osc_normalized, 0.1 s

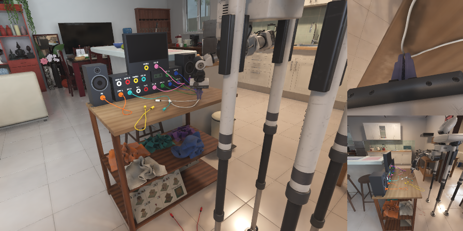R 570 -115 831, 19 -17 -97, 66 75 0, 3. Base. Camera -313 671 1209, 77 -51 -39, -57 -82 -5

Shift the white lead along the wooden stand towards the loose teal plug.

[-0.003, -0.004, -0.007, 0.000, 0.000, 0.000, 0.94, 0.000, 0.000, 0.000]
